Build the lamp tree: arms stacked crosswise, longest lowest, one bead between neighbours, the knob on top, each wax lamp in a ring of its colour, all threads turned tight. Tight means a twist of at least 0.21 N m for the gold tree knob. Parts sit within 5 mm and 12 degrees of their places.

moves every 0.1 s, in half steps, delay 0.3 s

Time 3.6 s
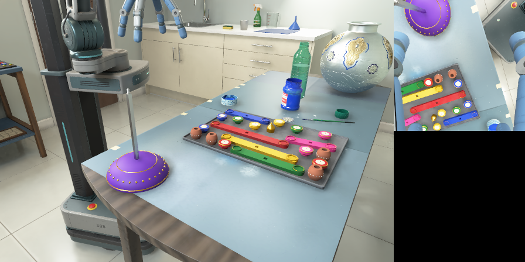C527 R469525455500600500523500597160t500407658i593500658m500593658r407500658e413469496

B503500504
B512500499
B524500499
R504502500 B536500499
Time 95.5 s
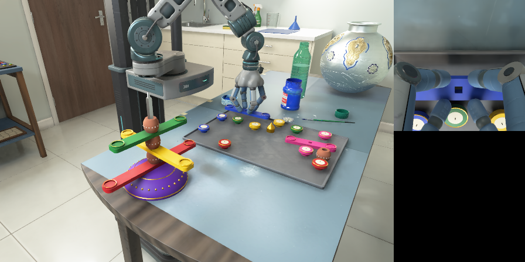C527 R552604507501600500514500401039t500471656i529500656m500529656r471500656e503485501

R429438410499504502500i483500492m500483492r517500493
R430440408t500511496i481500492m500482492r518500492
R428442408500504500500t500512495i480500491m500480491r519500491
R428444408t500513495i479500491r520500491
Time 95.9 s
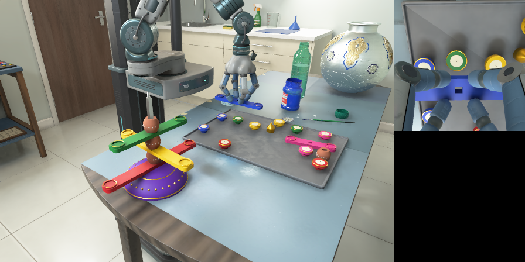C527 R540588492501600500513500401039t500471656i529500656m500529656r471500656e485475495

R428446408499502502500t500514494i478500489m500478489r522500490
R428446408499502502500
R428448408499504502500t500515493i476500488m500476488r524500489
R427448405499504502500t500516493i475500487m500475487r525500488
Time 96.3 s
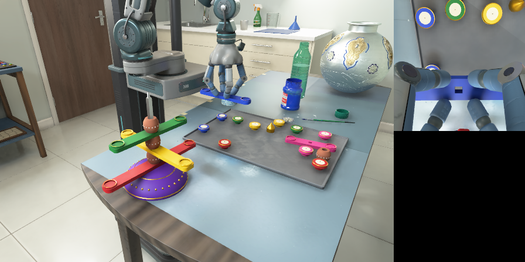C527 R524575472501600500510500401038t500471656i529500656m500529656r471500656e468469493

R427448405i473500487m500474487r526500487
R428448406499502502500t500517492i472500486m500473486r527500486
R428450406499504502500t500518492i471500485m500472485r528500486e483510484
R427452405
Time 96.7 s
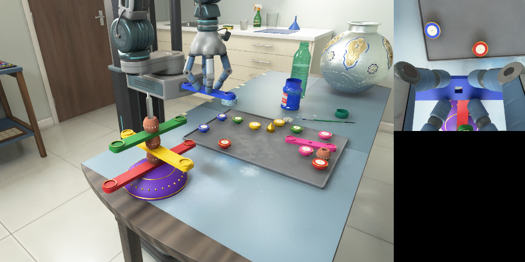C527 R507563450501600500508500400038t500471656i529500656m500529656r471500656e457468493

R424452406500504500500
R427454405
R427458403499504502500
R430460408
